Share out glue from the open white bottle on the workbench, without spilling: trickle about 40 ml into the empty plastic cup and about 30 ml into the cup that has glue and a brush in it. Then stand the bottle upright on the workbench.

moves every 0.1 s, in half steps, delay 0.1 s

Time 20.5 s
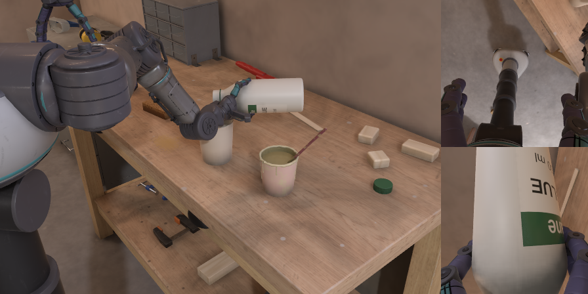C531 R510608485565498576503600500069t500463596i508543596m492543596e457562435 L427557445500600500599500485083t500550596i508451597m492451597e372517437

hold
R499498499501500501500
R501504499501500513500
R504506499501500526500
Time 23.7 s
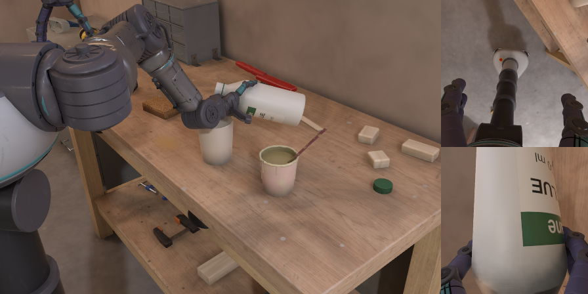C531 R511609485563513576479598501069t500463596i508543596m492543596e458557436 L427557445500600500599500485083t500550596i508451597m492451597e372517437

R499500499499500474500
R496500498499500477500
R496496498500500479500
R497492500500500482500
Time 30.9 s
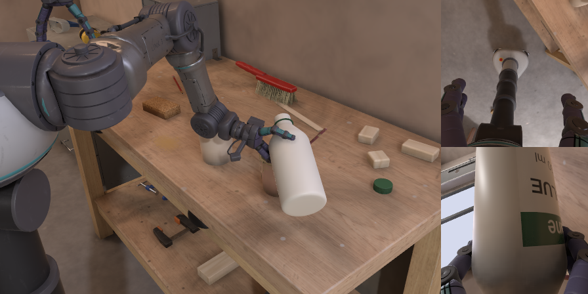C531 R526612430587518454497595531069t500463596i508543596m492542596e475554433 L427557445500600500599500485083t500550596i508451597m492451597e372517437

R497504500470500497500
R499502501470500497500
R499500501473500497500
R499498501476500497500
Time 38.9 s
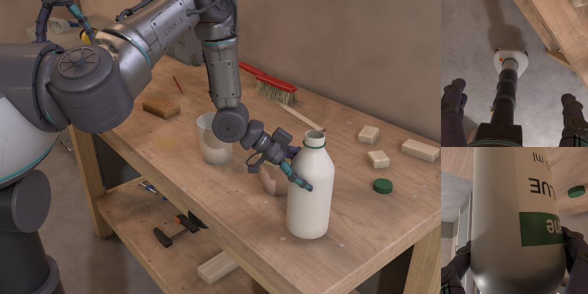C531 R533618415580558483520500598069t500462596i508542596m492542596e491538423 L427557445500600500599500485083t500550596i508451597m492451597e372517437

R499510499
hold
hold
hold
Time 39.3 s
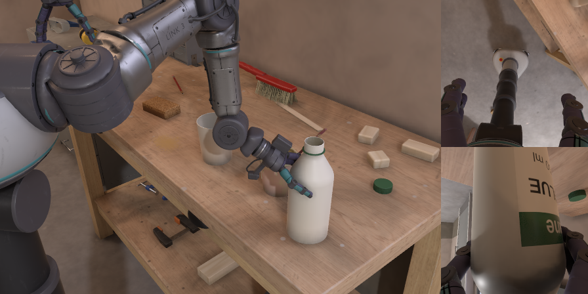C531 R533620415580558483520500598069t500462596i508542596m492542596e491540423 L427557445500600500599500485083t500550596i508451597m492451597e372517437

hold
R499498499
hold
hold
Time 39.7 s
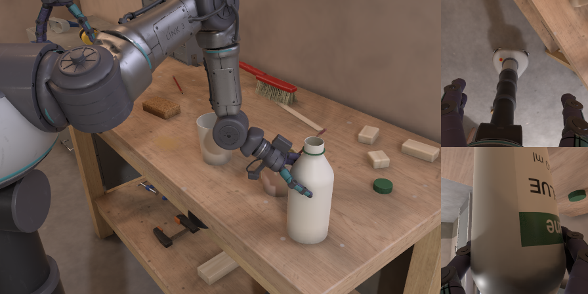C531 R533620415580558483520500598069t500462596i508542596m492542596e491540423 L427557445500600500599500485083t500550596i508451597m492451597e372517437

hold
hold
Rt500543487i500460494m500461494
Rt500521499i500481501m500481501
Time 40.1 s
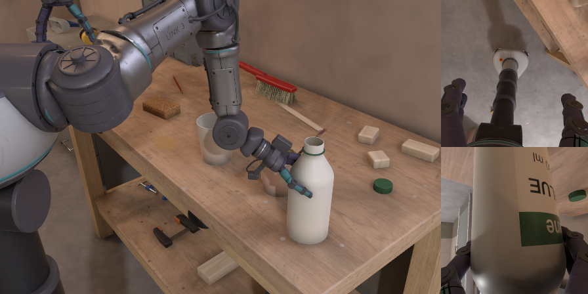C531 R533620415580558483520500598069t500462596i508542596m492542596e491540423 L427557445500600500599500485083t500550596i508451597m492451597e372517437

Rt500499500i500500501m500500501
Ri500501500m500501500
Ri500501500m500501500
R500500500t500501500
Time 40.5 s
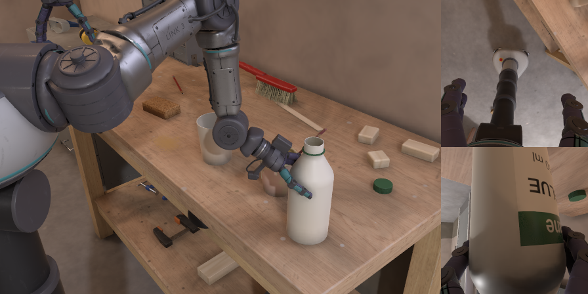C531 R533620415580558483520500598075t500458596i508545596m492544596e491540423 L427557445500600500599500485083t500550596i508451597m492451597e372517437

R500500500t500500501i500501500m500501500
Rt500496500i500504500m500505500
Rt500490500i500508499m500509499
Rt500488497i500509497m500510497
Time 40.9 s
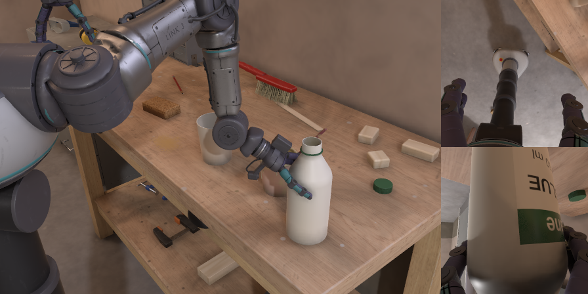C531 R533620415580558483520500598083t500454596i508549596m492549596e491540423 L427557445500600500599500485083t500550596i508451597m492451597e372517437

Rt500489496i500509496m500509495
Rt500492495i500509495m500508494
Ri500506497m500505497
Ri500502499
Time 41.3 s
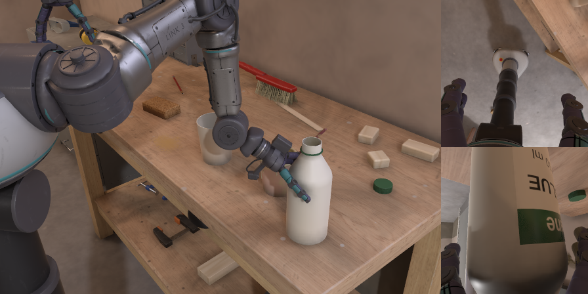C531 R533620415580558483520500598083t500443592i508559591m492559591e491540423 L427557445500600500599500485083t500550596i508451597m492451597e372517437

Ri500499500m500499500
Rm500498501
hold
hold
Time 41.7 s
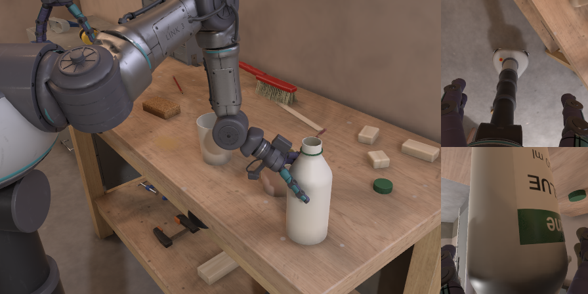C531 R533620415580558483520500598083t500441591i508558591m492558591e491540423 L427557445500600500599500485083t500550596i508451597m492451597e372517437

hold
hold
hold
hold
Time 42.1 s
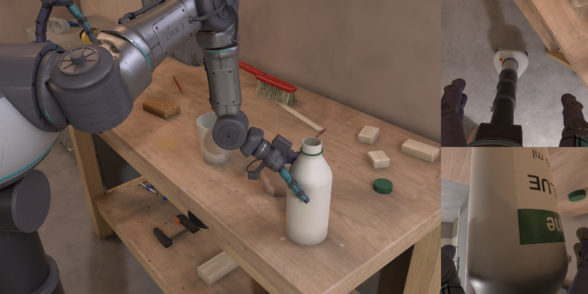C531 R533620415580558483520500598083t500441591i508558591m492558592e491540423 L427557445500600500599500485083t500550596i508451597m492451597e372517437

hold
hold
hold
R490492501
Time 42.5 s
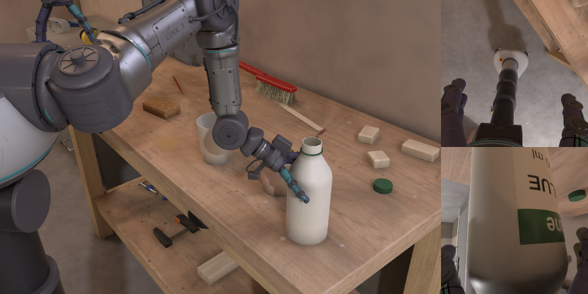C531 R533620415580558483520500598083t500441591i508558591m492558592e491540423 L427557445500600500599500485083t500550596i508451597m492451597e372517437

R477482504
R461470508
R448460511
R443456511
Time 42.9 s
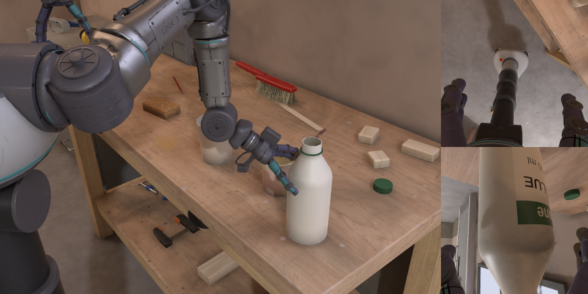C531 R525614416580558484520500598083t500441591i508558591m492558592e486533424 L427557445500600500599500485083t500550596i508451597m492451597e372517437

R445456511
R454460509
R463468506
R474480504
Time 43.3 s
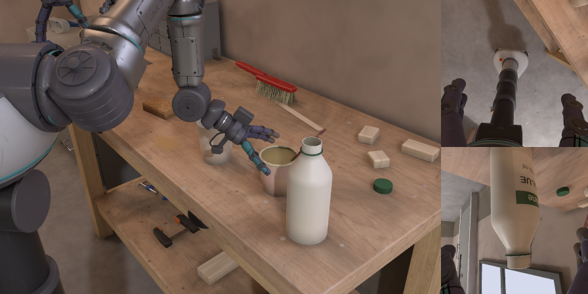C531 R516606418580558484520500598083t500441591i508558591m492558592e480526424 L427557445500600500599500485083t500550596i508451597m492451597e372517437

hold
R500498500
hold
hold
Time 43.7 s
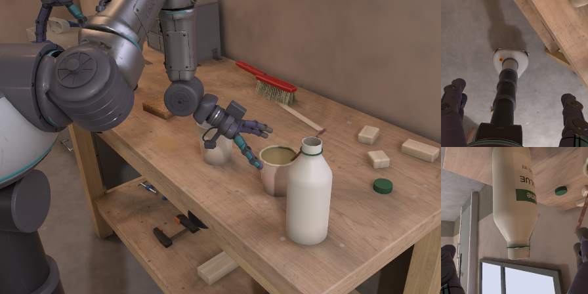C531 R514604419580558483520500598083t500441591i508558591m492558592e477524423 L427557445500600500599500485083t500550596i508451597m492451597e372517437

hold
hold
R499500501
hold
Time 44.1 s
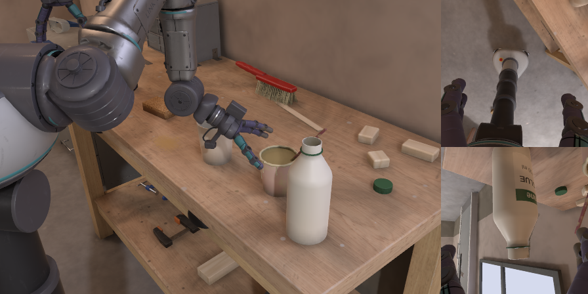C531 R514604419580558483520500598083t500441591i508558591m492558592e477524423 L427557445500600500599500485083t500550596i508451597m492451597e372517437

hold
R500500500
hold
hold
